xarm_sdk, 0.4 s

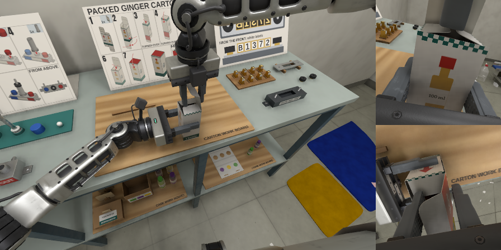R 442 -77 153, 1 -3 -100, 17 -99 3, 36. L 440 -74 83, 16 -99 0, -99 -16 -1, 55. Base. Head -9 51. Camera 115 -12 453, 62 -10 -78, -16 -99 0
right.set_servo_cartesian([442.1, -77.0, 153.1, 178.1, -0.3, 9.6])
right.set_gripper_position(275)
left.set_servo_cartesian([439.6, -73.8, 82.5, -102.4, -89.5, -158.1])
left.set_gripper_position(425)
base.move(0.0, 0.0, 0.0)
head.move(-9.0, 50.9)

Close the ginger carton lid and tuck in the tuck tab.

right.set_servo_cartesian([438.3, -63.2, 155.6, 164.0, 0.1, 9.6])
left.set_servo_cartesian([440.6, -73.7, 81.4, -206.3, -89.6, -54.1])
left.set_gripper_position(348)
base.move(-0.1, 0.0, 0.0)
head.move(-8.9, 50.8)
